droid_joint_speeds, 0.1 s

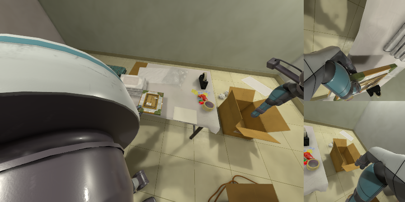R joints 112 28 -82 115 -127 94 -96, 679 53 451, 0 0 -100, 100 0 0, 119, tips 21 -14 152, 30 130 154, 6 130 155. L joints -38 18 21 123 -10 -4 -139, 290 504 113, 97 18 16, -16 -3 99, 17, tips 23 -39 153, 29 -77 154, 5 -76 154. Torso joints 458. Camera 163 67 788, 29 54 -79, 88 -47 0

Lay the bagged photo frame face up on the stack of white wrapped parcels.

[0.02, -0.01, 0.01, 0.00, 0.01, 0.01, 0.00, 0.00, 0.000, 0.000, 0.000, 0.000, 0.000, 0.000, 0.000, 0.000, 0.000, 0.15, -0.27, 0.35, 0.22, 0.52, -0.49, -0.32, 0.98, 0.000, 0.000, 0.000, 0.000, 0.000, 0.000, 0.000, 0.000, 0.000, -0.007]
